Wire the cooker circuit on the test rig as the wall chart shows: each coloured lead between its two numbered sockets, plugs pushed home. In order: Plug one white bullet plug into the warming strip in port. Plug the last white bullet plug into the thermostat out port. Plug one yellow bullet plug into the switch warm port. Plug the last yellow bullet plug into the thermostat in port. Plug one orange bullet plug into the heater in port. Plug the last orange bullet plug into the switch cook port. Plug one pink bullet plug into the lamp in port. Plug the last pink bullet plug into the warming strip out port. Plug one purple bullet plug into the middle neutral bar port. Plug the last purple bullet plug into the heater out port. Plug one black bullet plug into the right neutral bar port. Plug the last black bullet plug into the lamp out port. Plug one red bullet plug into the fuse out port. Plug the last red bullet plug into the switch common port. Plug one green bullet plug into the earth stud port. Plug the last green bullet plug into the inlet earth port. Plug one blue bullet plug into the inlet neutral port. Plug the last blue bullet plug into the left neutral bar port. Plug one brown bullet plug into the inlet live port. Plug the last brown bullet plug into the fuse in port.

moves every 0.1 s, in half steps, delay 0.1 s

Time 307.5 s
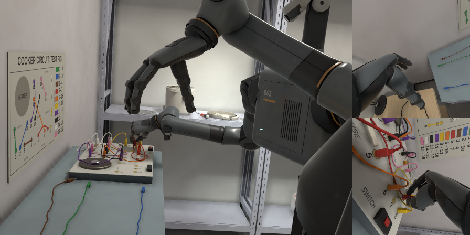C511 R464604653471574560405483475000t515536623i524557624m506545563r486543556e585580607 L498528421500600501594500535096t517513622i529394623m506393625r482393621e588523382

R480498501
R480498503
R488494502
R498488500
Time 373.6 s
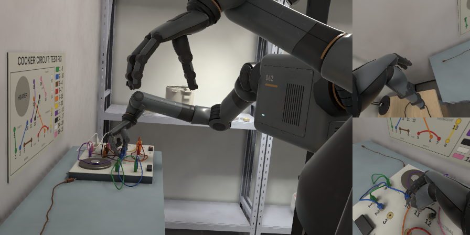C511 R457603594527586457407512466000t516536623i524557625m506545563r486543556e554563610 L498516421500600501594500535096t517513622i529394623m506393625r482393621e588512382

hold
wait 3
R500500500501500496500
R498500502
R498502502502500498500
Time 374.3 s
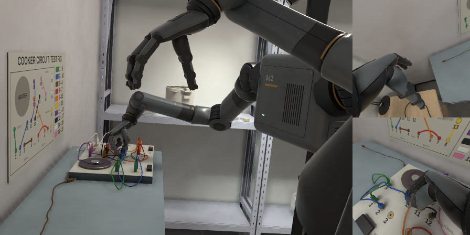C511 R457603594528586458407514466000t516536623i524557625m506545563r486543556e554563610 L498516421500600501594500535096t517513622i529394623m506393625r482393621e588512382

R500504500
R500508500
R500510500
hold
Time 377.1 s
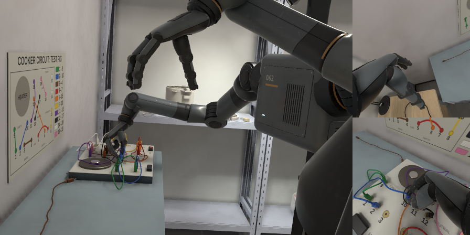C511 R455606595533587464408522467000t512537623i524555624m506545563r486543556e549561610 L498516421500600501594500535096t517513622i529394623m506393625r482393621e588512382

R500506500
R500510500
R500514500
R500518500
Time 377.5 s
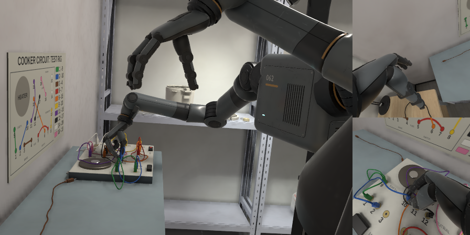C511 R455606595534587465408523468000t510538622i524553624m506545563r486543556e548560610 L498516420500600501594500535096t517513622i529394623m506393625r482393621e588512382

R502522500
R502524500
R502526500
R502526500
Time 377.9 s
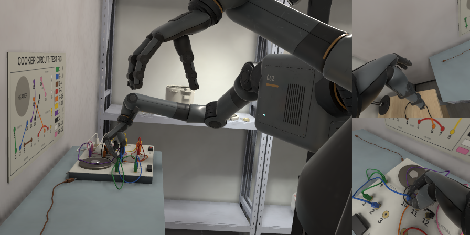C511 R455607595533587465408522468000t508538622i524552623m506545563r486543556e548561609 L499516420499600501594500535096t517513622i529394623m506393625r482393621e588512382

R504528501
hold
hold
R504520501
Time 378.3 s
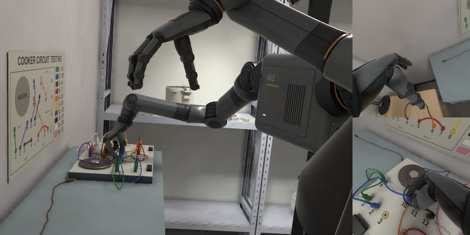C511 R455607595533588465408522468000t507538622i524551622m506545563r486543556e548561609 L499516420499600501594500535096t517513622i529394623m506393625r482393621e588512382

R505514503
R503510504
R503506504
R503504504
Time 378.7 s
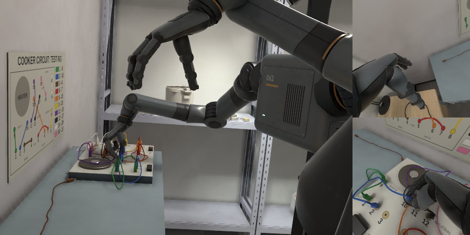C511 R455607595534587465408523468000t507538622i524551622m506545563r486543556e548561609 L498517420500600501594500535096t517513622i529394623m506393625r482393621e588512382

hold
hold
R500500502
hold
hold
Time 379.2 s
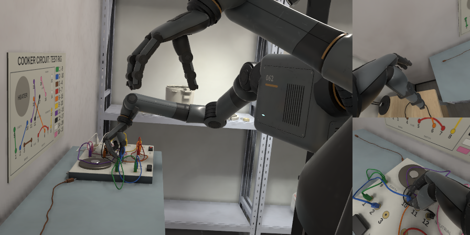C511 R455607595534587465408523468000t507539622i524551622m506545563r486543556e548561609 L498516420500600501594500535096t517513622i529394623m506393625r482393621e588512382

R500502502
R500500500
hold
R500500502
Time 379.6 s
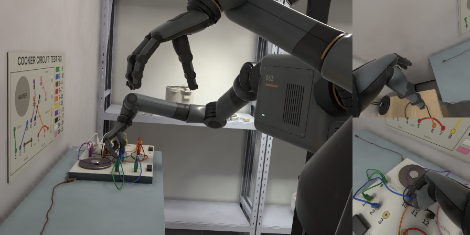C511 R455607595534587465408523468000t507539622i524551622m506545563r486543556e548561609 L498516421500600501594500535096t517513622i529394623m506393625r482393621e588512382

hold
Rt512525490i498479489r500500501
R501504504t510517494i499487494m500499503r500499503
R503506506t510502500i500501500m500498507r500499506
Rt508493502i501510502m500499511r500498509
Rt509492502i501511502m500500510r500498507
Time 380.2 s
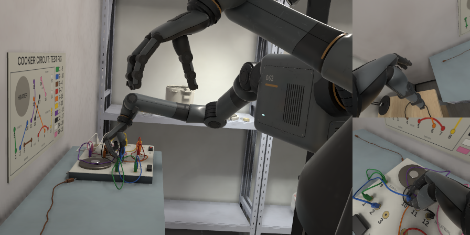C511 R455607595534587465408523468000t508538622i524553623m506544566r487542559e548561609 L498516420500600501594500535096t517513622i529394623m506393625r482393621e588512382

Rt507492501i501508501m500501507
Rt503496500r500500502
R500500498t500499500i500503500m500500499
Rt499501500
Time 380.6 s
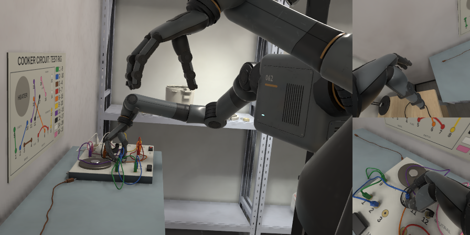C511 R455607596534587465408523468008t518529624i525564625m506544577r487540566e549561609 L498516421500600501594500535096t517513622i529394623m506393625r482393621e588512382

Ri500499500
R500498500
R500492500
R500486500i500499500
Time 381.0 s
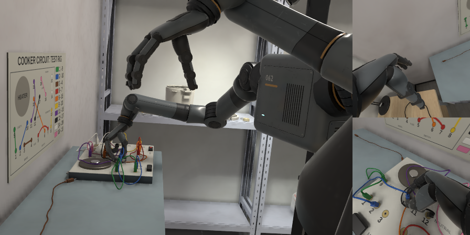C511 R455607595534587465408523468007t517530624i525564625m506544575r487540567e549561609 L498516421500600501594500535096t517513622i529394623m506393625r482393621e588512382

R500484500
R500486500
R500492500
hold
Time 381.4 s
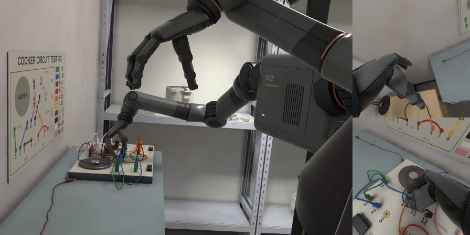C511 R455604595534587465408523468007t517530624i525563625m506544575r487540567e549560610 L498516421500600501594500535096t517513622i529394623m506393625r482393621e588512382

hold
R502494500499492506500
R502490500495484511500
R504490497494476517500
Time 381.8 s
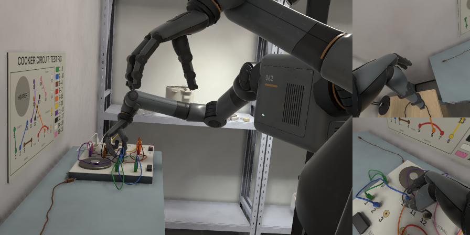C511 R455603595533588466409520464007t517530624i525563625m506544575r487540567e549560610 L498517421500600501594500535096t517513622i529394623m506393625r482393621e588512382

R504490497494472519500
R502494498496480513500
R500496500497492506500
hold
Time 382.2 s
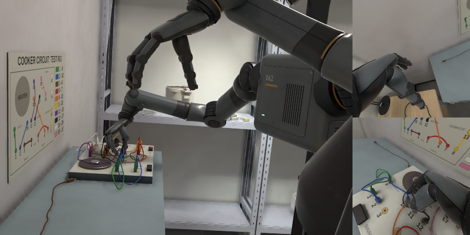C511 R455602595529590467414509449007t517530624i525563625m506544575r487540567e549560610 L498516421500600501594500535096t517513622i529394623m506393625r482393621e588512382

hold
hold
R500506498
R500514498
R500516498
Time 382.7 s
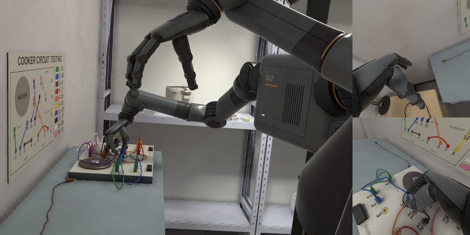C511 R455603595528590467414508449007t517530624i525563625m506544575r487540567e549560610 L498516421500600501594500535096t517513622i529394623m506393625r482393621e588512382

R500514500
R500510500
R500506500
hold
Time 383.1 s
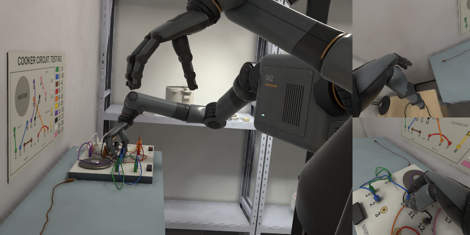C511 R455605595528590467414508449007t517530624i525563625m506544575r487540567e549561609 L498516421500600501594500535096t517513622i529394623m506393625r482393621e588512382

hold
R500500500
hold
Rt500503500i500497500
Rt500505500i500495500
Ri500495500
Rt500505500i500494500
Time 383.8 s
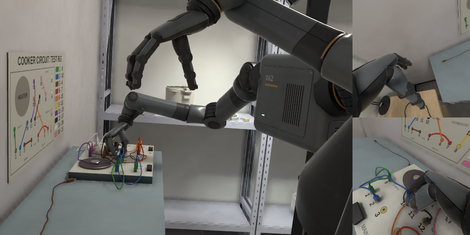C511 R455605595528590467414508449002t517533624i525559625m506544575r487540567e549561609 L498516421500600501594500535096t517513622i529394623m506393625r482393621e588512382

Rt499500500i500494500
Rt500506499i499493498r500500499
Rt502517495i499484493m500500497r500500497
Rt503526491i498477489
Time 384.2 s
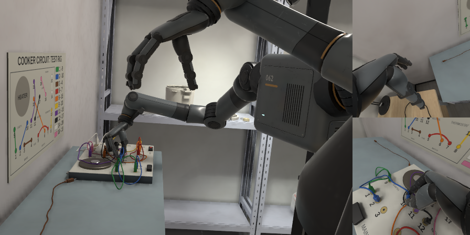C511 R455605595528590467414508449000t516534624i524556625m506544575r487540566e548561609 L498517421500600501594500535096t517513622i529394623m506393625r482393621e588512382

Rt504526490i498476488m500500497r500500497
Rm500500497r500500497
Rm500500497r500500497
Rt506524490m500500497r500500497
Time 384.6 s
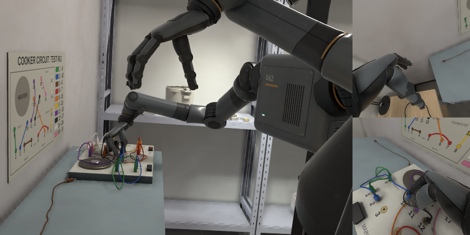C511 R456605595528590467414508449000t513537623i524555625m506544570r487540562e549561609 L498516421500600501594500535096t517513622i529394623m506393625r482393621e588512382

hold
Rm500500497r500501497
hold
Rt508525489i498474486m500500497r500501498
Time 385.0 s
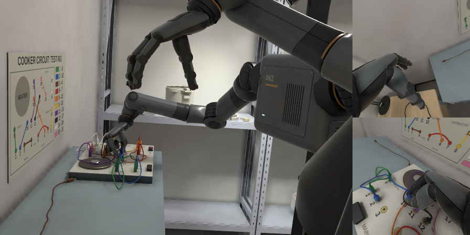C511 R456605595528590467414508449000t512538623i524555625m506544567r487541559e549561609 L498516421500600501594500535096t517513622i529394623m506393625r482393621e588512382

R500500498503500504500t508527488i498472485r500501498
R501502496505500505500m500501498
R502504498505500503500r500501499
R500508498
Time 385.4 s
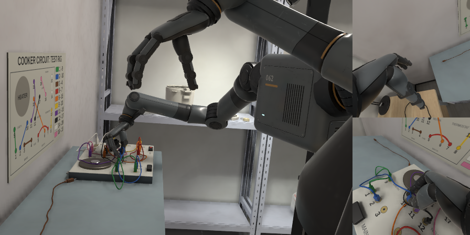C511 R456605595526591469414508450000t510539622i524554625m506545564r486542556e550562609 L498516421500600501594500535096t517513622i529394623m506393625r482393621e588512382

R500514498
R500518498t512526489
R502520500
R502524500t512526489
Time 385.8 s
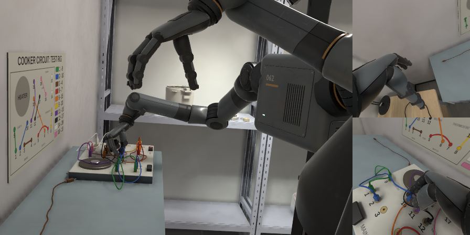C511 R456606594525592469414507450000t508540622i524552624m506545564r486543556e550562609 L498516420499600501594500535096t517513622i529394623m506393625r482393621e588512382

R502526500
R502526500
R504526499
R504528501
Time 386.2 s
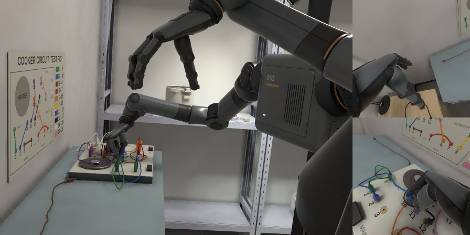C511 R456607594525592469414507450000t506540621i524550623m506545564r486543556e550562609 L499516420499600501594500535096t517513622i529394623m506393625r482393621e588512382

hold
hold
R502520502
R503514504
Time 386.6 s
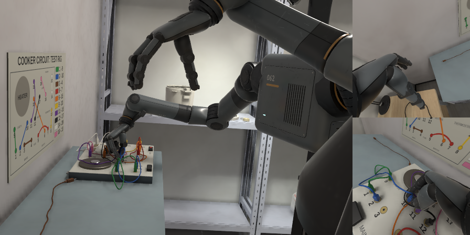C511 R456607594525592470414507450000t504541620i524548623m506545564r486543556e550562609 L499516420499600501594500535096t517513622i529394623m506393625r482393621e588512382

R501508504
R501504504
hold
hold
